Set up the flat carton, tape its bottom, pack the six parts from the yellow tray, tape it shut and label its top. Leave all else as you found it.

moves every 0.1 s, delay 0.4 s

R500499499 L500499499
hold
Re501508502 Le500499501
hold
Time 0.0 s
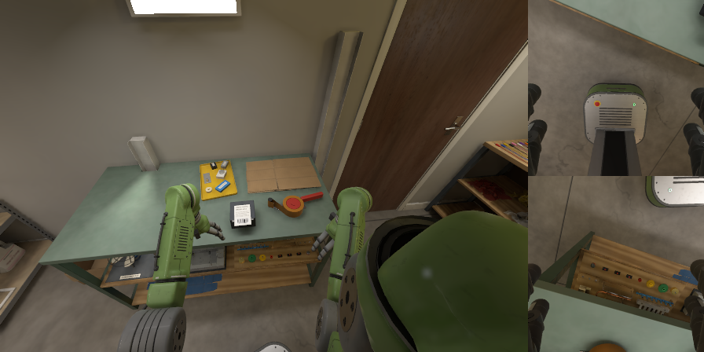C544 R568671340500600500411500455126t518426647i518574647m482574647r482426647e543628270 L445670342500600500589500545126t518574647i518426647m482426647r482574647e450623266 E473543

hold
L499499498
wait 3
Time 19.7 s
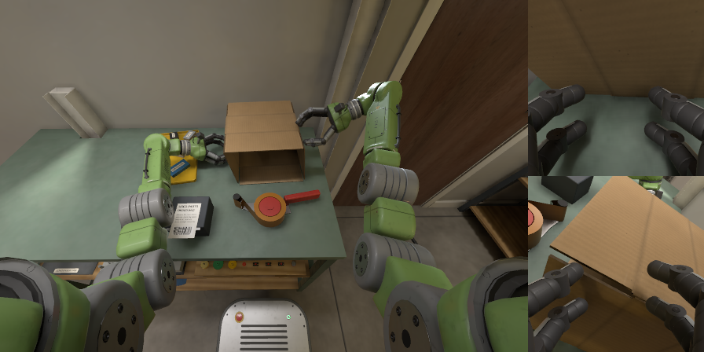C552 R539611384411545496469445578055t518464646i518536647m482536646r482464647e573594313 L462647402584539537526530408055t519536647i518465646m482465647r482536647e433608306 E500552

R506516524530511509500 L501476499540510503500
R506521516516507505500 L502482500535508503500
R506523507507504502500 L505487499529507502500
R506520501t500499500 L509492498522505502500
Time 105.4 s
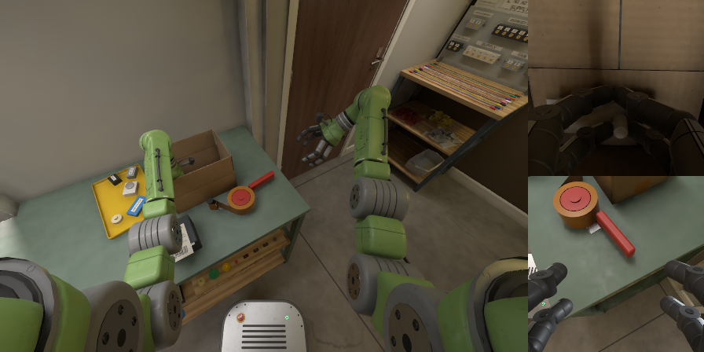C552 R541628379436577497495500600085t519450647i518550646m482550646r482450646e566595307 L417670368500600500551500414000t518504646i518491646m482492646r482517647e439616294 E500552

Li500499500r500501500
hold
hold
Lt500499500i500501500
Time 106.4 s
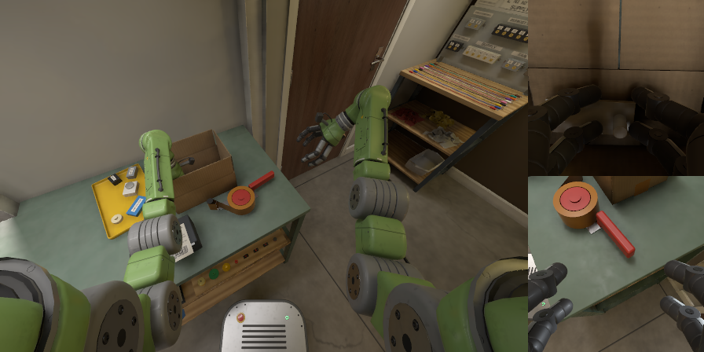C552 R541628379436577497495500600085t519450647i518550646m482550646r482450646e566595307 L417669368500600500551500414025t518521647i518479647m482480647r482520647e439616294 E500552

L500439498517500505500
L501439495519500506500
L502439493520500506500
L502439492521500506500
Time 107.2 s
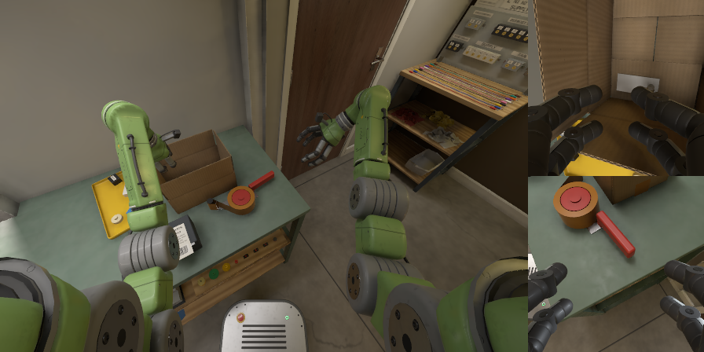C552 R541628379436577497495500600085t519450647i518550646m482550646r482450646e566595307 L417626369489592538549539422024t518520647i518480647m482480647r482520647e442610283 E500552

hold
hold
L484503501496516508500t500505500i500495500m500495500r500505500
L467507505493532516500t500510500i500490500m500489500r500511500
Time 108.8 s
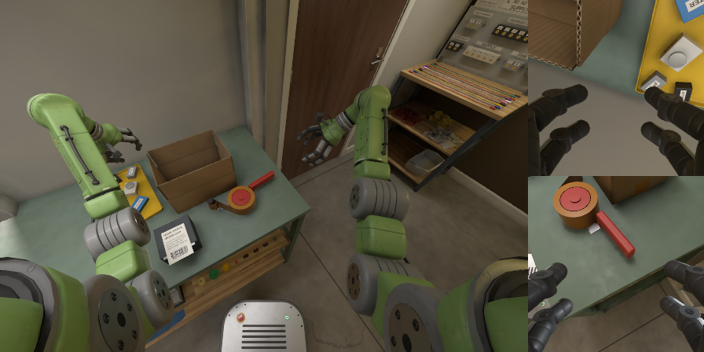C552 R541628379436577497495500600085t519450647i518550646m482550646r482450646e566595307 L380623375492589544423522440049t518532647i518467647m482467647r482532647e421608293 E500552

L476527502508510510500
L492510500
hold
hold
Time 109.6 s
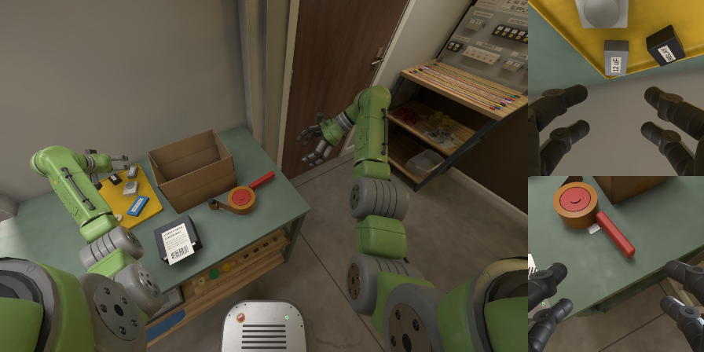C552 R541628379436577497495500600085t519450647i518550646m482550646r482450646e566595307 L355648380488577563402500481049t518532647i518467647m482467647r482532647e414621286 E500552

hold
hold
hold
L497520511
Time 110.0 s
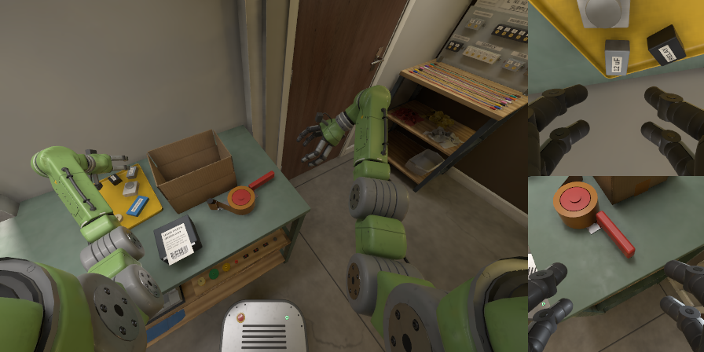C552 R541628379436577497495500600085t519450647i518550646m482550646r482450646e566595307 L355648380488577563402500481049t518532647i518467647m482467647r482532647e414621286 E500552

L494541522500501500500
L494542523
L496533518
L498525513
L499520510
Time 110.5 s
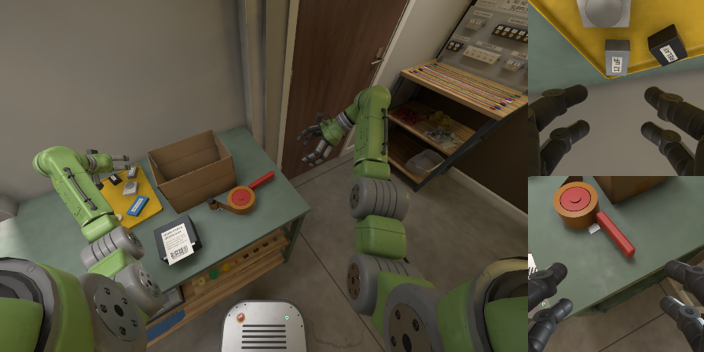C552 R541628379436577497495500600085t519450647i518550646m482550646r482450646e566595307 L355651382488577563402500481049t518532647i518467647m482467647r482532647e414621288 E500552

L500511505
hold
L501499499
hold
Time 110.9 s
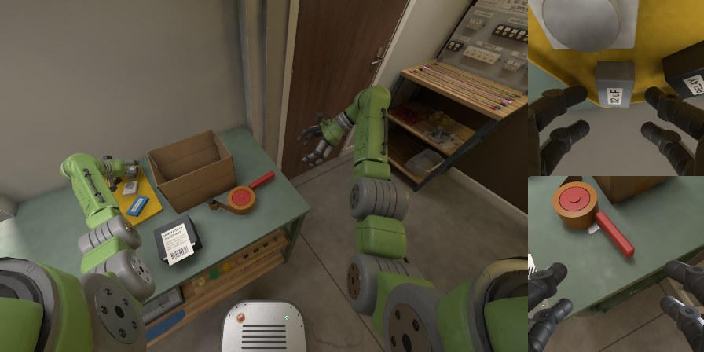C552 R541628379436577497495500600085t519450647i518550646m482550646r482450646e566595306 L353667390489577563402501482049t518532647i518467647m482467647r482532647e412618292 E500552

hold
hold
Lt500494500i500506500m500506500r500494500
Lt500488500i500512500m500512500r500489500
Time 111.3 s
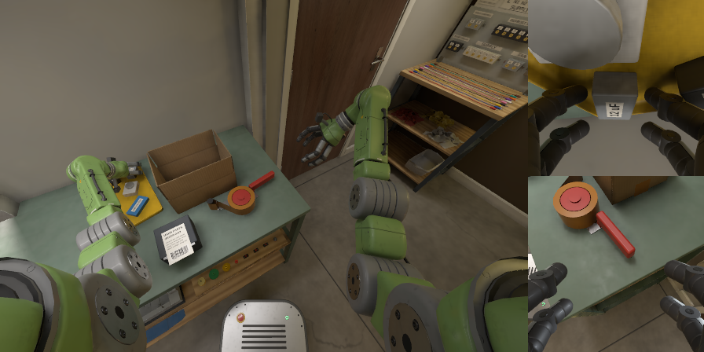C552 R541628379436577497495500600085t519450647i518550646m482550646r482450646e566595307 L352670392488577563402500482049t518532647i518467647m482467647r482532647e411617294 E500552

Lt500487500i500513500m500513500r500488500
Lt500498500i500506500m500505500r500495500
Lt500495498i500508498m500507498r500494498
Lt500489496i500515495m500512495r500488496
Lt500484494i500520492m500518492r500482493
Lt500488496i500517494m500510496r500489496
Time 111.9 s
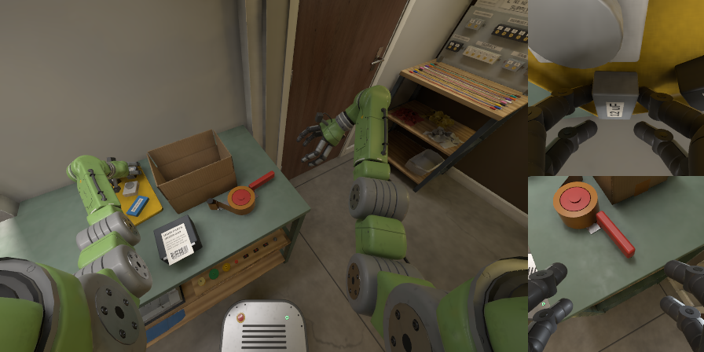C552 R541628379436577497495500600085t519450647i518550646m482550646r482450646e566595307 L352670392488577563402500482031t518523647i518475647m482477647r482524647e411617294 E500552

Lt500493498i500510497m500498501r500502501
Lt500494498i500508497m500492503r500508503
hold
hold
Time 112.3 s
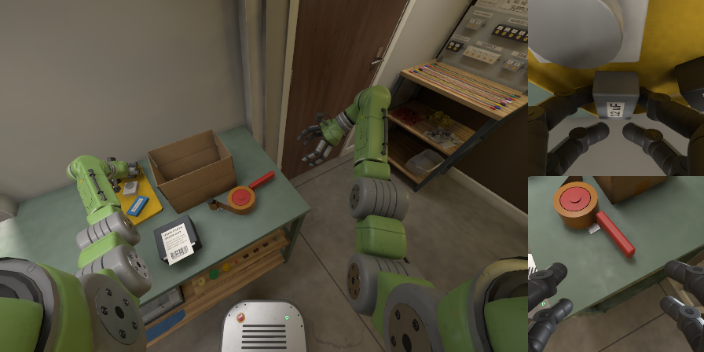C552 R541628379436577497495500600085t519450647i518550646m482550646r482450646e566595307 L352670392488577563402500482029t518522647i518477647m482490643r482511643e411617294 E500552

hold
hold
hold
L501498499
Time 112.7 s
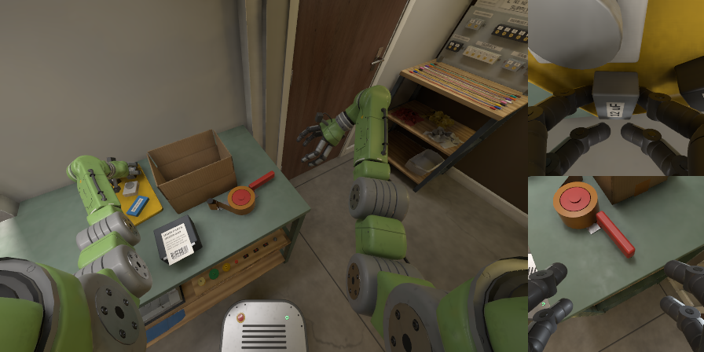C552 R541628379436577497495500600085t519450647i518550646m482550646r482450646e566595307 L352670392488577563402500482029t518522647i518476646m482487643r482514644e411617294 E500552

hold
L501498499
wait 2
L503484492
L505468484
L507457477i500510498m500501500r500499500
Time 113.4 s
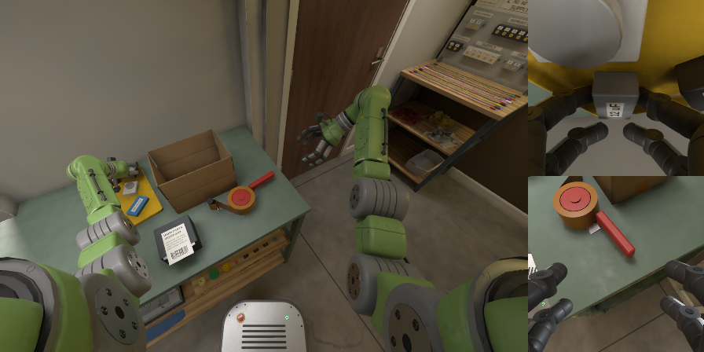C552 R541628379436577497495500600085t519450647i518550646m482550646r482450646e566595307 L352670392488577563402500482029t518522647i518476646m482486644r482515644e411617294 E500552

L509451475t500492498i500512497m500503500r500497499
L515447479498501500500t500491497i500514496m500505499r500495498
L523445485495502500500t500489497i500516495m500506498r500494498
L531445493492503500500t500488495i500518494m500506497r500494497
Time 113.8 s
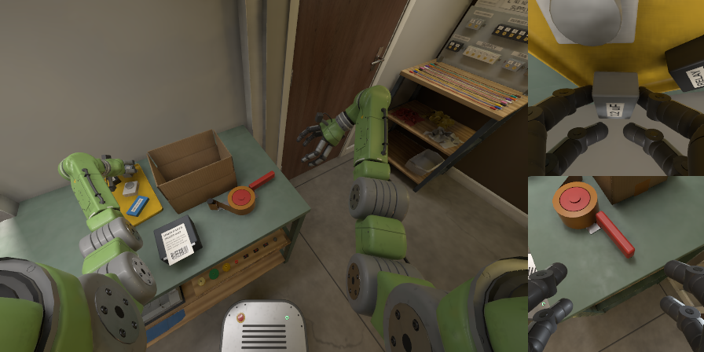C552 R541628379436577497495500600085t519450647i518550646m482550646r482450646e566595307 L354662388488577563402500482029t518522647i518476646m482486644r482515644e412619291 E500552

L537446498491503499500t500486495i500520493m500506497r500494498
R501499499 L541449500492505499500
L545455500493508499500t500487495
L551468500496514499500
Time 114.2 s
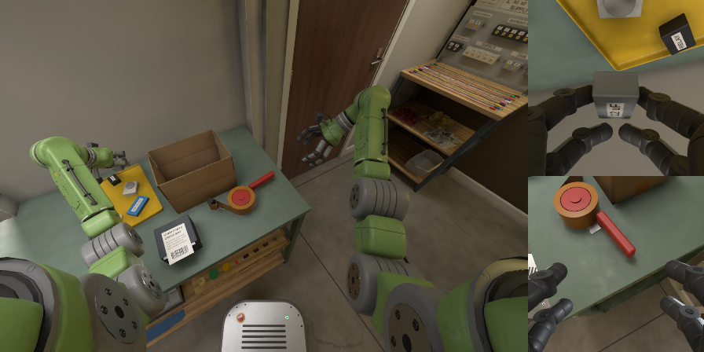C552 R541628379436577497495500600085t519450647i518550646m482550646r482450646e566595307 L361639380489579560401499483029t518521647i518476646m482491642r482510642e415619288 E500552

L558481499500520498500
L562490499503524497500
L564494500504527497500
L565497500504528497500
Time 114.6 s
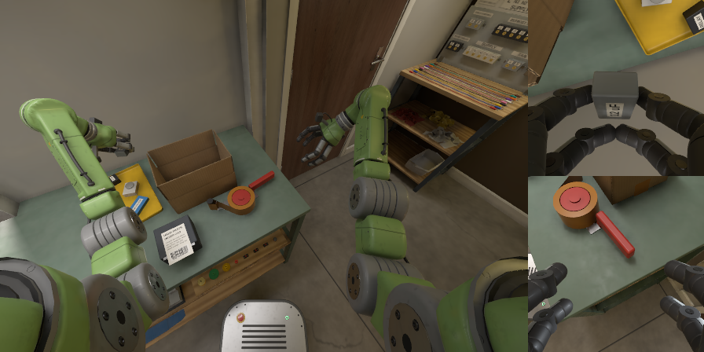C552 R541628379436577497495500600085t519450647i518550646m482550646r482450646e566595307 L379620380494585552400498493028t518521646i518476646m482493641r482507641e419609294 E500552

L565497500504528497500e514506501
L564497500505527497500e514505503
L562500501505526497500e514504503
L554511503504522497500
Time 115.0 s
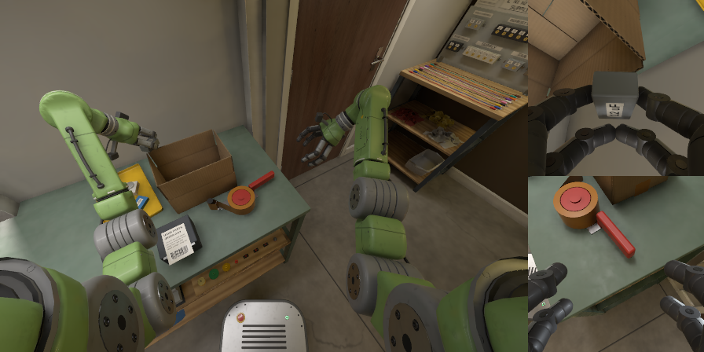C552 R541628379436577497495500600085t519450647i518550646m482550646r482450646e566595307 L406616381516583554404500528028t518521646i518476646m482493641r482507641e426610293 E500552

L543525505502516497500
L529541508501509498500t500489496i500517494m500499500r500501500
L518554511t500491497i500515495m500498501r500503501
L514559511t500489496i500517494m500500501r500501500
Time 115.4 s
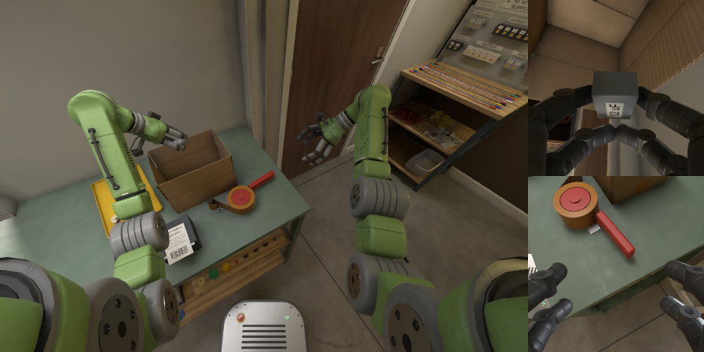C552 R541627379436577497495500600085t519450647i518550646m482550646r482450646e566595307 L433615381538578549421500561028t518521646i518476646m482493641r482507641e432611293 E500552

L512558510t500488495i500519493m500502499r500498499
L511553510t500487495i500520493m500504498r500496498
L509548509
L508540507r500498499
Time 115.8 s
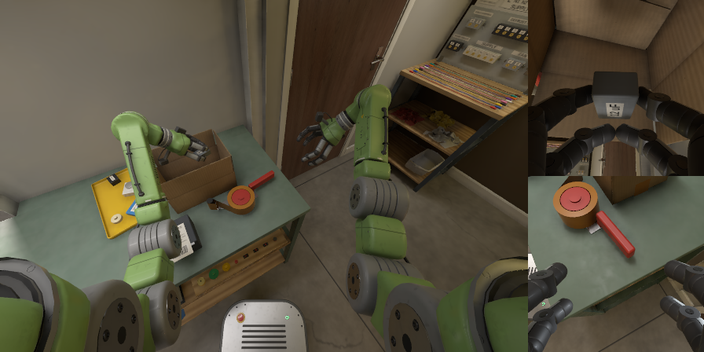C552 R541627379436577497495500600085t519450647i518550646m482550646r482450646e566595307 L445635386545577545429501570029t518521646i518476646m482492642r482508642e437620292 E500552

L506532505
L504524504
L504522502
L504520499
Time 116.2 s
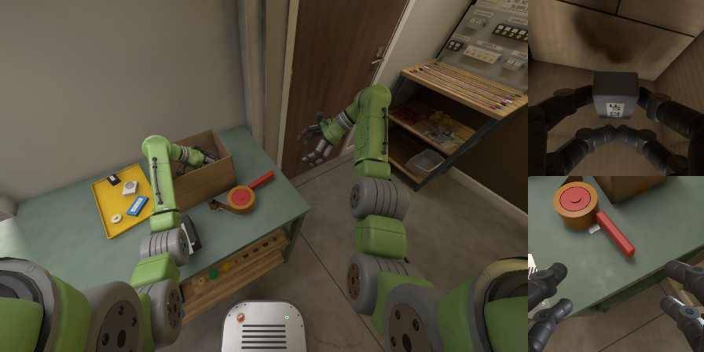C552 R541627379436577497495500600085t519450647i518550646m482550646r482450646e566595307 L449658390546577545429501570028t518521646i518477646m482493641r482507641e441628290 E500552

Lt500491497i500514496m500496502r500504502
L502514499t500495499i500508498m500492504r500508504
Lm500492503r500508503
Lt500495499i500507498m500496501r500504501
